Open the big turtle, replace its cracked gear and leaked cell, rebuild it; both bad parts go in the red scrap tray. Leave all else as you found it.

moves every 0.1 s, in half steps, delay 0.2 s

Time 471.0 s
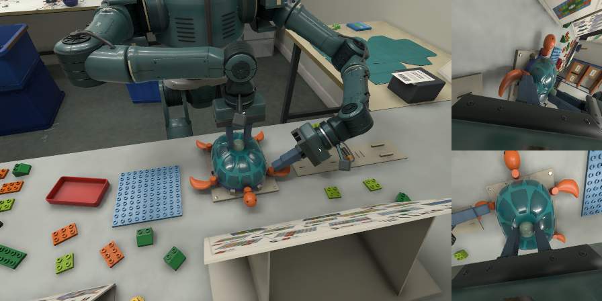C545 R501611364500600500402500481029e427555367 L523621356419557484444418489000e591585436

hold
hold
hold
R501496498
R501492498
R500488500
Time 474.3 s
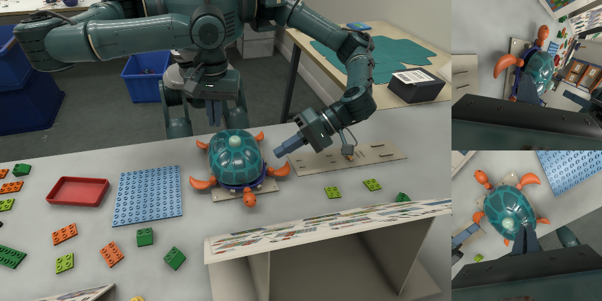C545 R490596367500600500400500509017e415547368 L524614361420557484444418489000e594582440

R533506493500474500500
R528512495498478499500
R521522495498486499500
R511526497500494500500
R504522500
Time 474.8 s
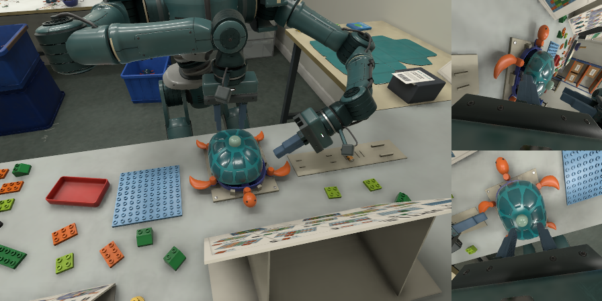C545 R497598365500600500401500489042e423548368 L524614361420557484444418489000e594582440

R503514499
hold
hold
hold
R501508498500498500500
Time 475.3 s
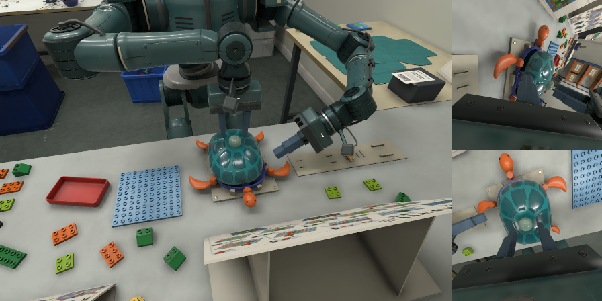C545 R499602365500600500401500487042e424550367 L524614361420557484444418489000e594582440

R503516499
R503520499
R503518499
R500520500
R500518500
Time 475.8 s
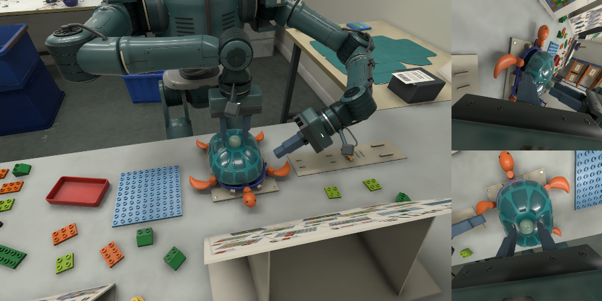C545 R499606365500600500401500487042e425552367 L524614361420557484444418489000e594582440

R500512500
hold
hold
R500500500498500499460
R500500500498500499460
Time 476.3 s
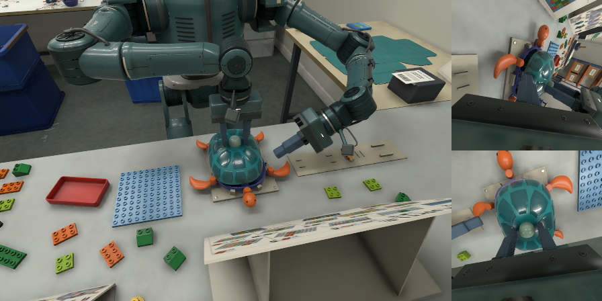C545 R499609365500600500401500487042e425553367 L524614361420557484444418489000e594582440

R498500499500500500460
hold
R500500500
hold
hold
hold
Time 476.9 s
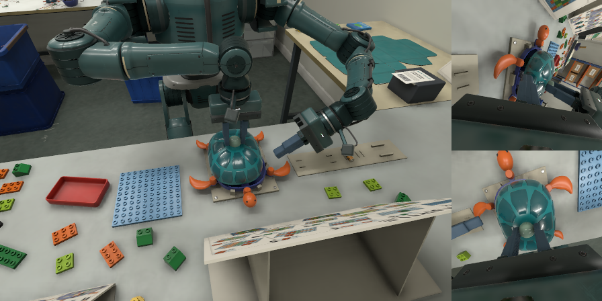C545 R499609365500600500401500487029e424553367 L524614361420557484444418489000e594582440

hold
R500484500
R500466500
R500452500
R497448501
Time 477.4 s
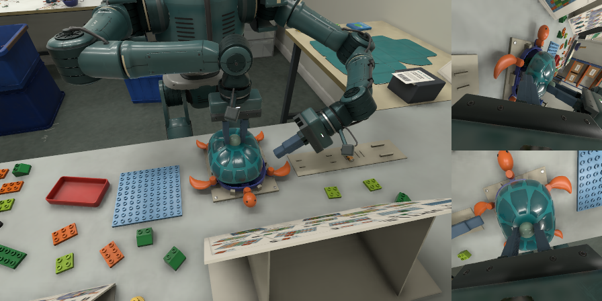C545 R499605365500600500401500487030e424552367 L524614361420557484444418489000e594582440

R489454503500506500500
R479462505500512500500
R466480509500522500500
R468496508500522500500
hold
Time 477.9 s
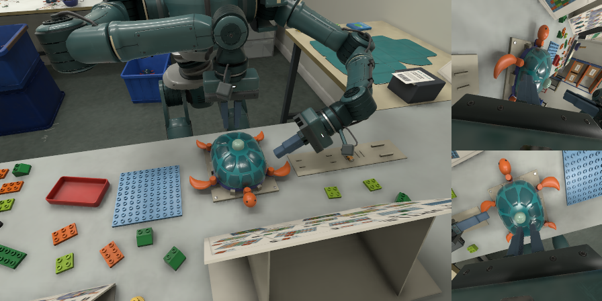C545 R495595366500600499400500495005e420547368 L524614361420557484444418489000e594582440

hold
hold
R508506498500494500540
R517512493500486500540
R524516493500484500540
